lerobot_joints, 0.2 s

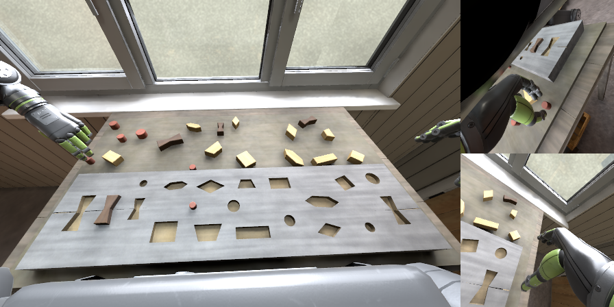R joints 115 113 -76 126 -90 91 -159, 279 -470 161, 1 0 -100, 99 -16 1, 96, tips 15 -12 123, 21 106 124, 4 106 125, -13 107 122, -28 104 102. L joints 92 67 -85 67 122 -113 -111, 409 439 66, 0 0 -100, 50 87 0, 31, tips 15 -24 125, 24 -70 126, 7 -69 126, -10 -40 66, -21 -39 60. Torso joints 243. Base. Head -2 51. Camera 95 -3 426, 63 -3 -78, -4 -100 0
{"right_j1.pos": 114.7, "right_j2.pos": 113.1, "right_j3.pos": -75.6, "right_j4.pos": 126.4, "right_j5.pos": -89.7, "right_j6.pos": 90.8, "right_j7.pos": -158.6, "right_grip.pos": 100, "right_thumb_x.pos": 14.9, "right_thumb_y.pos": -12.0, "right_thumb_z.pos": 123.1, "right_index_x.pos": 21.1, "right_index_y.pos": 105.7, "right_index_z.pos": 124.2, "right_middle_x.pos": 3.9, "right_middle_y.pos": 106.3, "right_middle_z.pos": 125.3, "right_ring_x.pos": -12.5, "right_ring_y.pos": 106.7, "right_ring_z.pos": 121.6, "right_little_x.pos": -28.1, "right_little_y.pos": 104.4, "right_little_z.pos": 102.2, "left_j1.pos": 91.7, "left_j2.pos": 66.8, "left_j3.pos": -84.7, "left_j4.pos": 67.0, "left_j5.pos": 122.5, "left_j6.pos": -112.9, "left_j7.pos": -110.8, "left_grip.pos": 32, "left_thumb_x.pos": 14.8, "left_thumb_y.pos": -23.7, "left_thumb_z.pos": 124.8, "left_index_x.pos": 23.9, "left_index_y.pos": -69.7, "left_index_z.pos": 125.5, "left_middle_x.pos": 6.5, "left_middle_y.pos": -69.4, "left_middle_z.pos": 125.6, "left_ring_x.pos": -9.7, "left_ring_y.pos": -40.0, "left_ring_z.pos": 65.7, "left_little_x.pos": -21.4, "left_little_y.pos": -38.7, "left_little_z.pos": 59.8, "t1.pos": 243.2, "forward.pos": 0.0, "left.pos": 0.0, "turn_left.pos": 0.0, "pan.pos": -2.3, "tilt.pos": 51.2}

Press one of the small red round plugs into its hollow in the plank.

{"right_j1.pos": 114.7, "right_j2.pos": 113.2, "right_j3.pos": -75.6, "right_j4.pos": 126.4, "right_j5.pos": -89.7, "right_j6.pos": 90.8, "right_j7.pos": -158.6, "right_grip.pos": 100, "right_thumb_x.pos": 14.9, "right_thumb_y.pos": -12.0, "right_thumb_z.pos": 123.1, "right_index_x.pos": 21.1, "right_index_y.pos": 105.6, "right_index_z.pos": 124.3, "right_middle_x.pos": 3.9, "right_middle_y.pos": 106.3, "right_middle_z.pos": 125.3, "right_ring_x.pos": -12.6, "right_ring_y.pos": 106.7, "right_ring_z.pos": 121.6, "right_little_x.pos": -28.2, "right_little_y.pos": 104.3, "right_little_z.pos": 102.2, "left_j1.pos": 89.8, "left_j2.pos": 67.1, "left_j3.pos": -84.8, "left_j4.pos": 67.5, "left_j5.pos": 122.1, "left_j6.pos": -111.1, "left_j7.pos": -111.9, "left_grip.pos": 13, "left_thumb_x.pos": 15.3, "left_thumb_y.pos": -32.5, "left_thumb_z.pos": 124.3, "left_index_x.pos": 23.9, "left_index_y.pos": -62.5, "left_index_z.pos": 125.0, "left_middle_x.pos": 6.6, "left_middle_y.pos": -62.2, "left_middle_z.pos": 125.1, "left_ring_x.pos": -9.8, "left_ring_y.pos": -39.9, "left_ring_z.pos": 65.6, "left_little_x.pos": -21.1, "left_little_y.pos": -38.6, "left_little_z.pos": 59.9, "t1.pos": 243.2, "forward.pos": 0.0, "left.pos": 0.0, "turn_left.pos": 0.0, "pan.pos": -2.3, "tilt.pos": 51.2}
